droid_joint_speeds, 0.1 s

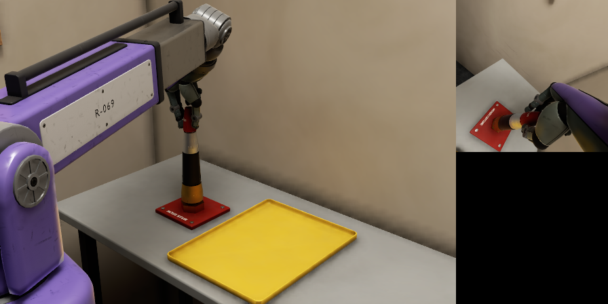R joints -29 93 152 25 -77 -72, 601 390 1015, 12 -13 -98, -11 98 -14, 19, tips 15 29 122, 25 62 123, 5 63 123, -8 29 66, -17 30 57. Torso joints 700. Base. Camera -110 -681 1483, 56 73 -39, 79 -61 -1

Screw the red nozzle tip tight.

[-0.21, 0.00, -0.091, -0.95, 0.59, 2.32, 0.95, 0.000, 0.000, 0.000, 0.000, 0.000, 0.000, 0.000, 0.000, 0.000, 0.000, 0.000, 0.000, 0.000, 0.000, 0.000, 0.000, 0.000, 0.000, 0.00]
